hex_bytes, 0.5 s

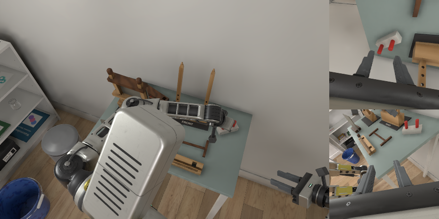R 397 823 296, -64 49 59, 73 16 66, 40. L 250 859 550, 41 85 32, -79 16 59, 42. Base. Camera 1006, -1 80 59, 100 1 0

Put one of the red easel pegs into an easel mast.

800800800800800800A2380B8FD97C760743A989E3800800800
